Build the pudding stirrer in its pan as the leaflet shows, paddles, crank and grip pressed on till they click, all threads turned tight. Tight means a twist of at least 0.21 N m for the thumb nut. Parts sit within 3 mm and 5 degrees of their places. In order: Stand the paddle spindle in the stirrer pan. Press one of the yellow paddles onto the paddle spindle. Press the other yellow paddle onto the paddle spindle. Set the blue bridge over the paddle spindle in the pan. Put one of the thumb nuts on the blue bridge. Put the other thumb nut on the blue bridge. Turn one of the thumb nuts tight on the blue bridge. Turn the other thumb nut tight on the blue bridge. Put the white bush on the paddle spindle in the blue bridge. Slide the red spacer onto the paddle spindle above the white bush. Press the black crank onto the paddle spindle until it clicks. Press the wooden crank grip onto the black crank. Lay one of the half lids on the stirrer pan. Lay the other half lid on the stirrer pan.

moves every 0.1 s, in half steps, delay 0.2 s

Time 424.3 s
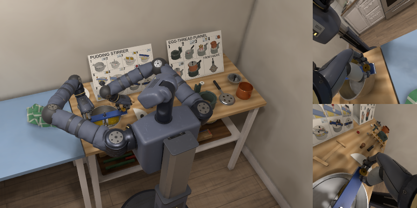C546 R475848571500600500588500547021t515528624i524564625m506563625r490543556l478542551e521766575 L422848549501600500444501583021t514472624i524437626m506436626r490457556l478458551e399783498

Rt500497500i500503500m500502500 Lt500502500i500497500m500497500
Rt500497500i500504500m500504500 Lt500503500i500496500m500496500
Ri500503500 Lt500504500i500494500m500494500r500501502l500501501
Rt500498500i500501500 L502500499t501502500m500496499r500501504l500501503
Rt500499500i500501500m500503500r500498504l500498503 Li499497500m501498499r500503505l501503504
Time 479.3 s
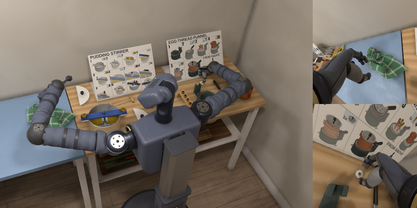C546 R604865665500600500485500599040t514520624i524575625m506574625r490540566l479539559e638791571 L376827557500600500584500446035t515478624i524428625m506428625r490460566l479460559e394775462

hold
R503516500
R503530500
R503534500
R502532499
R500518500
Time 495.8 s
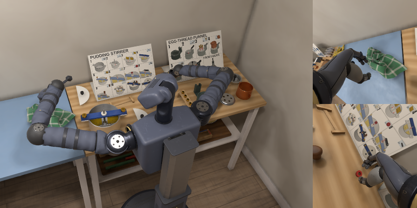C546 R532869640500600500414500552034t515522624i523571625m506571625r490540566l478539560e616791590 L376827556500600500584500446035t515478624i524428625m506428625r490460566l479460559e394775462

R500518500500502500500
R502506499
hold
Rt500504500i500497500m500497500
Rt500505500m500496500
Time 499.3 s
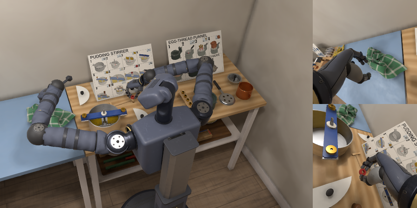C546 R483847596500600500406500534018t515530624i524563625m506563625r490543556l478541551e583778599 L376827557500600500584500446035t515478624i524428625m506428625r490460566l479460559e394775462

R426468430500492503500e418480494
R424468432501490502500e417480489
R424468432500490500500e415482483
R426470433500492500500e417484479
R428476434500492500500e419488475
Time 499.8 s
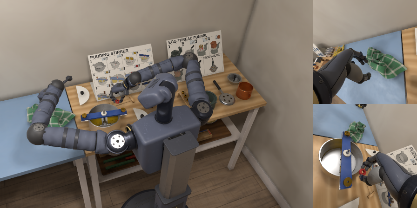C546 R461839577500600500403500526018t515530624i524563625m506563625r490543556l478541551e560773597 L376827557500600500584500446035t515478624i524428625m506428625r490460566l479460559e394775462

R435484439500492500500e427494475
R457506459500494503500e451508484
R481526482e475514493
R496522498e492512499
R501508502500500500500
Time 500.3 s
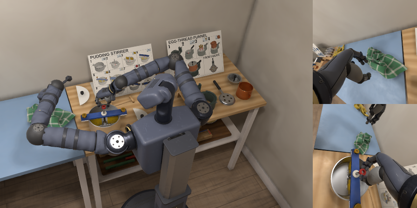C546 R447838563500600500402500520018t515530624i524563625m506563625r490543556l478541551e544773592 L376827556500600500584500446035t515478624i524428625m506428625r490460566l479460559e394775462

hold
hold
R500510500
R500520500
R500522500
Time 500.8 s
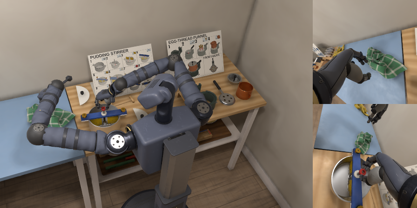C546 R447840564500600500402500520018t515530624i524563625m506563625r490543556l478541551e543774592 L376827556500600500584500446035t515478624i524428625m506428625r490460566l479460559e394775462

R500520500
R500516500
R502510499
hold
hold
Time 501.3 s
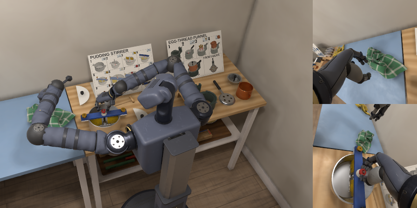C546 R447845564500600500402500520018t515530624i524563625m506562625r490543556l478541551e542777592 L376827556500600500584500446035t515478624i524428625m506428625r490460566l479460559e394775462

hold
R500508500
R500516500t502508498i499496499m500497499
Rt501503500i500499500m500499500
Rt500499500i500501500m500501500
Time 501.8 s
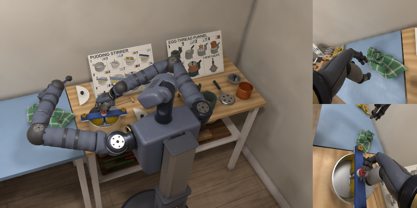C546 R447847564500600500402500520018t515530624i524563625m506563625r490543556l478541551e542778592 L376827556500600500584500446035t515478624i524428625m506428625r490460566l479460559e394775462

Rt499498500i500502500m500502500
Rt500497500i500503500m500504500
Rt500496500i500504500m500504500
Ri500504500m500505500r500498504l500500503
R501500502i500503500l500499503
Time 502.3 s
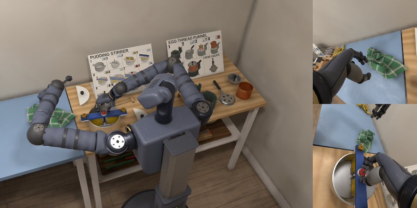C546 R447847563500600500402500520026t515526625i524567626m506566625r490543556l478541551e542778592 L376827556500600500584500446035t515478624i524428625m506428625r490460566l479460559e394775462

Rr500498507l501498506
Rr500500504l500499503
Rr500500504l500500503
Rr500500502l500500502
Rr500500502
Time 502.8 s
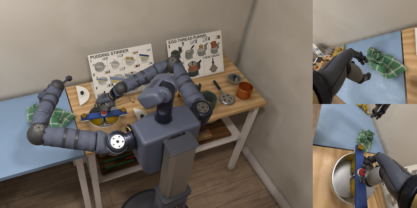C546 R447847564500600500402500520031t515524625i524569626m506570625r490541563l478540557e542778593 L376827557500600500584500446035t515478624i524428625m506428625r490460566l479460559e394775462

Rr500500502
Rl501500501
R500496500r500499501
R503478500r500499501
R508458504500504500500t500498500i500503500m500503500l500499501
R528446517500514500500e530460503
R549446533500524500500t500498500m500502500e549458509
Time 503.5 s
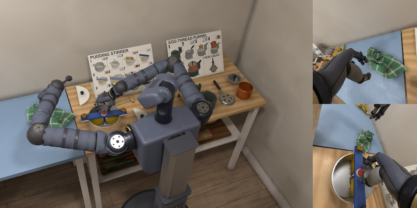C546 R448842564500600500402500521032t515524625i524570626m506570625r490540566l479539559e544776593 L376827557500600500584500446035t515478624i524428625m506428625r490460566l479460559e394775462

R570476548500534500500e562472514
R583510555500540500500
R591528555499542498500
R591532549499542498500
R594532542502540499500e566508511
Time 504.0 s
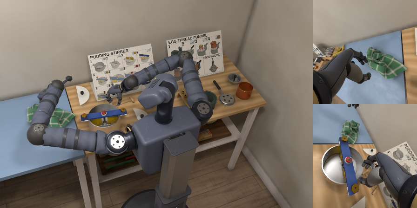C546 R467839577499600500414500551036t515522625i524572626m507572625r490540566l478539560e561771597 L376827557500600500584500446035t515478624i524428625m506428625r490460566l479460559e394775462

R597532537502538499500e568506507
R599530533499538498500e571514505
R600532530499538498500e568518502
R599530529500536497500
R600528528500536497500
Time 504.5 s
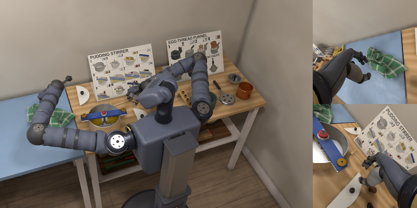C546 R494847587499600500439500580036t515522625i524572626m507572625r490540566l478539560e581775599 L376827556500600500584500446035t515478624i524428625m506428625r490460566l479460559e394775462

R602528524500536500500
R603528521500534500500e580520483
R599526519500532497500e575516480
R589526519500528497500e568518477
R561530512499520498500
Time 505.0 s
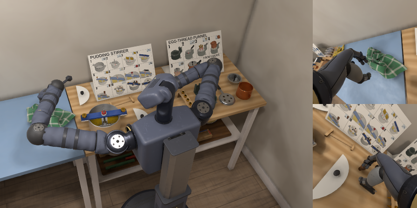C546 R522855594499600500469500595036t515522625i524572626m507572625r490540566l478539560e603781595 L376827557500600500584500446035t515478624i524428625m506428625r490460566l479460559e394775462

R534528505499512498500
R514520502
hold
hold
hold
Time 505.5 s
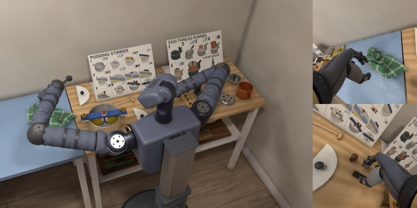C546 R532861595500600499479501598036t515522625i524572626m507572625r490540566l478539560e610785592 L376827557500600500584500446035t515478624i524428625m506428625r490460566l479460559e394775462

R502516499
R503534500501502502500
R501544502
R500546500
R500542500e485518506
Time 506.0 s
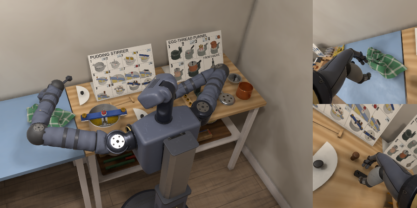C546 R532867595500600500480500598036t515522625i524572626m507572625r490540566l478539560e609788593 L376827557500600500584500446035t515478624i524428625m506428625r490460566l479460559e394775462

R500534500
R500518500
hold
hold
Rt500506500i500494500m500495500
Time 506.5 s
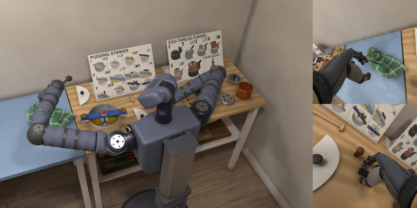C546 R532874595500600500480500598036t515522625i524572626m506572625r490540566l478539560e607792594 L376827557500600500584500446035t515478624i524428625m506428625r490460566l479460559e394775462

hold
Rt500506500i500494500m500495500
Rt500506500i500494500m500495500
Rt500505500i500494500m500495500
Rt500505500i500493500m500494500
Rt500503499i500497499m500499499
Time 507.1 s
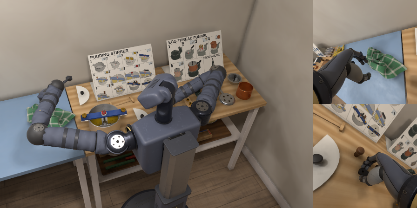C546 R532874595500600500480500598022t515528625i524565626m506566626r490540566l478539560e607792594 L376827556500600500584500446035t515478624i524428625m506428625r490460566l479460559e394775462

Rt501508498i499496499m500498499r500500499l500500499
Rt501513496i499495498m500496498r500500497l501500497
Ri499494498
Rt501513497i499493498m499494498r500500497l501501497
Rr500500497l501501497
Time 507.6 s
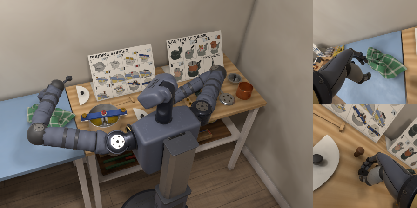C546 R532874595500600500480500598020t515529625i524563626m507564625r490540564l479539558e607792594 L376827556500600500584500446035t515478624i524428625m506428625r490460566l479460559e394775462

Rr500500497
hold
Rt502512497r500500497l500500498
R500490500
R499472498
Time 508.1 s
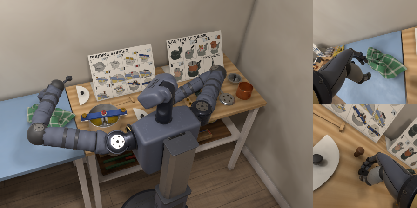C546 R532874595500600500480500598019t514529625i524563626m506564625r490540560l479540554e607792594 L376827557500600500584500446035t515478624i524428625m506428625r490460566l479460559e394775462

R486448495r500501498l500501498
R470428493e478458507
R447426489e446456515
R424440484500498497500m500495498r499501499l500501499e418462524
R410454480e401470524
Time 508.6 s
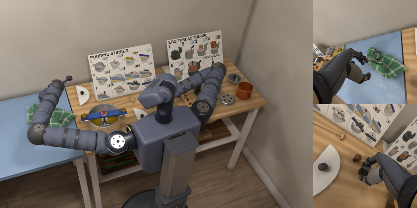C546 R525859594499600500480500598019t515529625i524563626m506564626r490541557l479541551e602784596 L376827556500600500584500446035t515478624i524428625m506428625r490460566l479460559e394775462

R403462477500498500500e393476517
R402468476r500502499e396480510
R404468472e394484501
R405466469500498503500e400482492
R405466469
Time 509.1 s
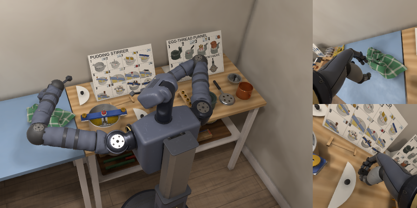C546 R499849587500600500478500598019t515529625i524563626m506564625r490543556l478542551e573777599 L376827557500600500584500446035t515478624i524428625m506428625r490460566l479460559e394775462

R406466468
R409466465
R411464461501498502500e413484470
R412464458e415482463
R412462456e420484460
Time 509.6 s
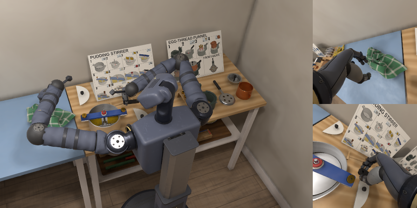C546 R473839578499600500477500597019t515529625i524563626m506564625r490543556l478542551e547773594 L376827557500600500584500446035t515478624i524428625m506428625r490460566l479460559e394775462

R415462453500498500500e423492457
R422476456e430518462
R433506460500498503500e439536468
R451528471e455538476
R478536487e476544491
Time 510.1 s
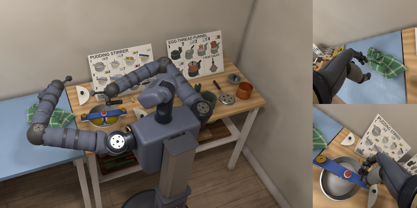C546 R450833566499600500476500597019t515529625i524563626m506564625r490543556l478542551e526775583 L376827556500600500584500446035t515478624i524428625m506428625r490460566l479460559e394775462

R495530496e490542500
R500514500
hold
hold
hold
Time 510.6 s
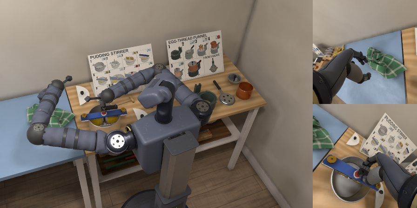C546 R447839564498600500476500597019t515529625i524563626m506564625r490543556l478542551e523783581 L376827557500600500584500446035t515478624i524428625m506428625r490460566l479460559e394775462

R502500499503498498500
R503502500505496496500
R502504499
R502508499500498497500
R502510499
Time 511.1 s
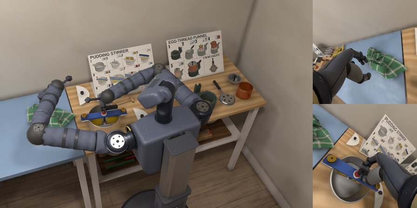C546 R447839564500600502474498596019t515529625i524563626m506564625r490543556l478542551e523783581 L376827557500600500584500446035t515478624i524428625m506428625r490460566l479460559e394775462

R500508500e498520501
Re502516503
hold
hold
hold
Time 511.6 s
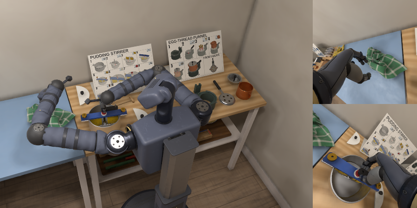C546 R448841564501600502473498596019t515529625i524563626m506564625r490543556l478542551e522785581 L376827557500600500584500446035t515478624i524428625m506428625r490460566l479460559e394775462

R500508500t501516495i498491497m500493497l500500501
R500516500503502500500t503526491i497485495m499488495r500500501
R500518500t505537484i497480492m499483492 L500500500
R500516500500502500500t505537483i497480492e497522500
R501516502i497480492m499483492r500500499e498530501
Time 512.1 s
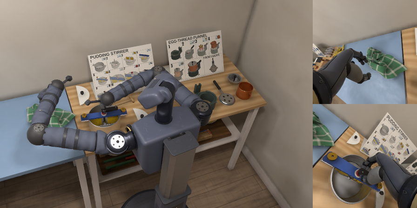C546 R447844564500600503474497597018t514530625i524562626m506563625r490543557l478542551e522787581 L376827557500600500584500446035t515478624i524428625m506428625r490460566l479460559e394775462

R501522502l500500499e502530503
R501526502
R501530502
R501530502
hold
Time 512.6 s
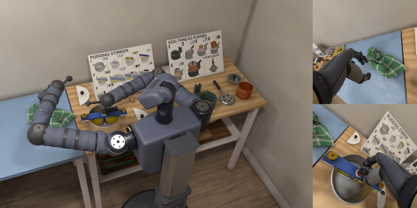C546 R447845564499600504475496597017t514530624i524562625m505563624r490543556l478542551e522791581 L377827556500600500584500446035t515478624i524428625m506428625r490460566l479460559e394775462

hold
R500514500
R500500500
R501492502
R502486499
R502486499
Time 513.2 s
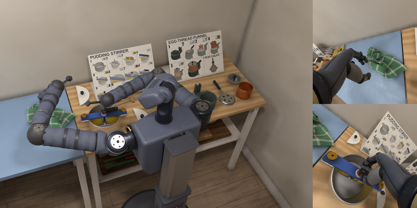C546 R447844564500600503475497597018t514529624i524562625m505563625r490543556l478542551e522791581 L376827557500600500584500446035t515478624i524428625m506428625r490460566l479460559e394775462

hold
hold
R500496500
R500498500
R502504499500502500500
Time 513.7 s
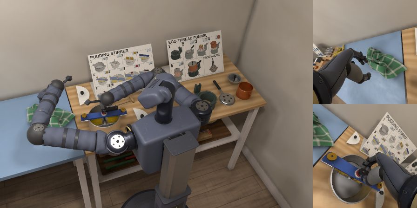C546 R447843564500600503475497597018t514529624i524562625m505563625r490543556l478542551e522790581 L376827557500600500584500446035t515478624i524428625m506428625r490460566l479460559e394775462

R503510498500504500500t504529489i498486495m500487494
R502508499500504500500t501510498i499495499m500495499
Rt500499500i500501500m500501500
Rt500498500i500502500m500502500
Rt500498500i500504500m500503500
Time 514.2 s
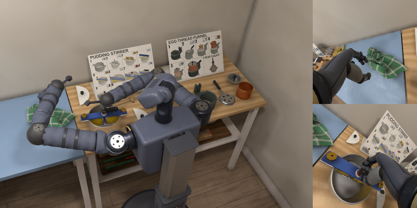C546 R447844564500600503477497597019t513528625i524562626m506563625r490543556l478542551e522791581 L376827557500600500584500446035t515478624i524428625m506428625r490460566l479460559e394775462

Rt500497500i500504500m500504500
Rt501496500i500505500m500506500r500500503l501499504
Rt501497500m500503500r500499504l500499503
Rt501499500m501501500r500498507l501498506
Rt501501500r500499504l500500503
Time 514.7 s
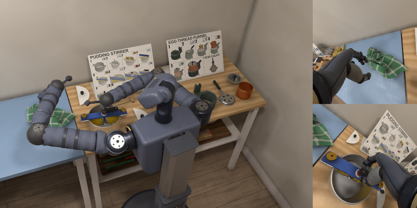C546 R448844564501600503477497597030t514524625i524568626m506569625r490543557l478541552e522791581 L376827556500600500584500446035t515478624i524428625m506428625r490460566l479460559e394775462

Rr500501503l500500503
Rr500500502l500500502
hold
hold
R501480502r500500502l501500501
R505458506500498500500t500497500i500504500m500504500r500500502
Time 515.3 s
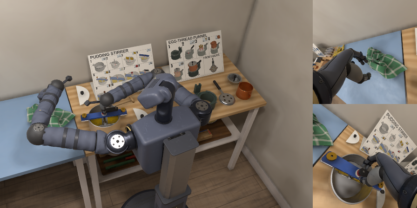C546 R448844564501600503477497597030t515524625i524569626m506569625r490541564l478540558e522791581 L376827556500600500584500446035t515478624i524428625m506428625r490460566l479460559e394775462

R518442524500494500500t500495500i500505500m500505500r500499501
R532442543500488500500r500499501l500499501
R548466564498482501500e577476550
R560498577497480500500e592492554
R570514578497480500500e607506553
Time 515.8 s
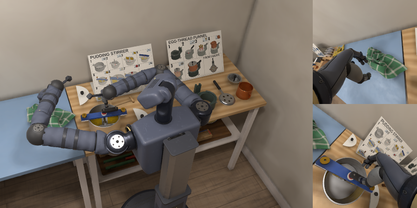C546 R452832571500600503470497595039t515520625i524574626m507574625r490540566l479539559e533784588 L376827556500600500584500446035t515478624i524428625m506428625r490460566l479460559e394775462

R576522568498478501500e611514545
R581524559500480500500e617516537
R587524553499482498500e613516525
R592522546499482498500e619514516
R595520544500482500500e628514507
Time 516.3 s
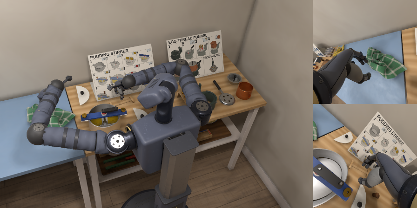C546 R473837590500600502452498588040t515519625i524574626m507574625r490540566l478539560e564788600 L376827557500600500584500446035t515478624i524428625m506428625r490460566l479460559e394775462

R596520538498482501500e626514496
R598520534497484500500e624512485
R599522529499484498500e621514475
R595526527500484500500e617510466
R579544523500488500500
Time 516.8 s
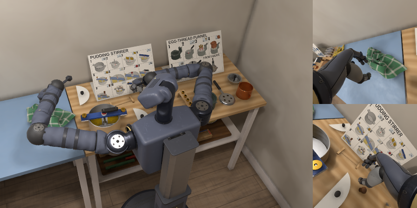C546 R500843601500600500438500579040t515519625i524574626m507574625r490540566l478539560e598791597 L376827557500600500584500446035t515478624i524428625m506428625r490460566l479460559e394774462

R560558517499492498500
R534558509499494498500
R512544503
R501524502
hold
